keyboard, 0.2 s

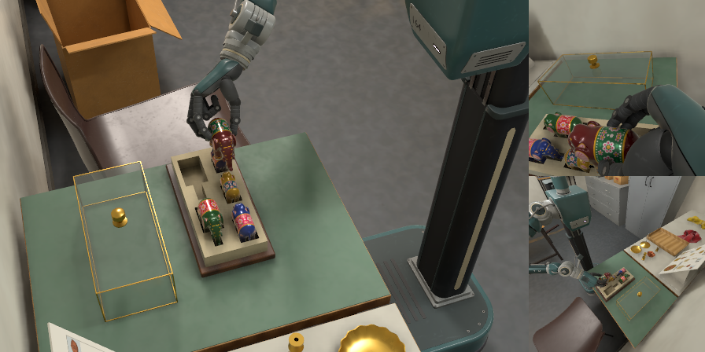R -86 946 975, 19 68 -71, -96 -1 -27, 33, tips 15 24 124, 24 71 125, 6 72 125, -10 43 56, -22 42 51. Base. Camera 1079, 0 74 67, 100 0 0

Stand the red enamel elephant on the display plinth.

> a33 f1 s13 k1 q1 x15
